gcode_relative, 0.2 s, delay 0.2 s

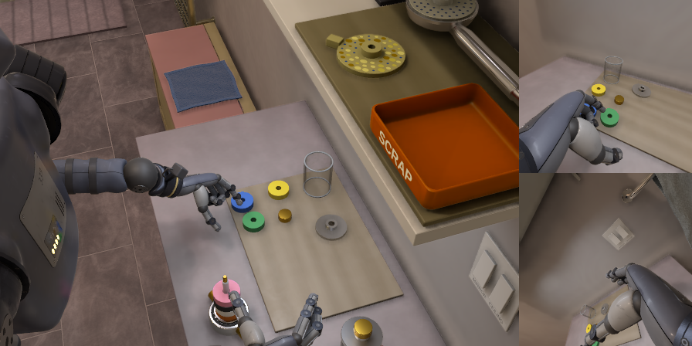R 428 -85 348, 9 99 -14, 99 -11 -12, 96, tips 15 -12 123, 21 106 124, 4 106 125, -13 107 122, -28 104 102. L 366 322 85, 51 -40 -76, -61 -79 0, 48, tips 15 -4 124, 15 -90 126, 6 -44 74, -10 -40 66, -21 -39 59. Camera 379 -590 1140, 5 70 -72, 100 -9 -2

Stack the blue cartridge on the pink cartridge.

T2 G91 G1 X6.6 Y35.7 Z-9.1 A0.2 B0.4 C5.8 S48.1
